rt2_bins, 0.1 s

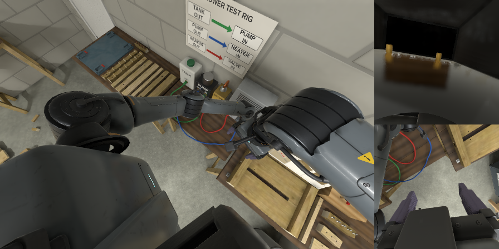R 392 11 421, 0 0 -100, 0 -100 0, 94. L 650 93 67, 35 11 -93, 32 -95 0, 19. Base. Camera 188 44 870, 17 27 -95, 85 -52 0

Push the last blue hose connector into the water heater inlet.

0 128 128 128 128 128 128 0 128 128 128 128 128 128 162 128 128 128
